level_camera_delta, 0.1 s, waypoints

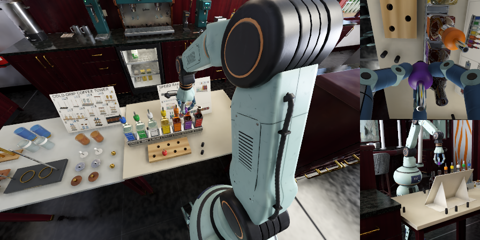R 26 489 476, 0 100 0, 27 0 96, 24, tips 0 -19 145, 17 11 146, -18 10 145. Base. Camera 1552, 0 77 63, 100 0 0

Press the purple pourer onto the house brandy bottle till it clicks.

R509492520500508500485t500519490i475486484m523487486 B500501500
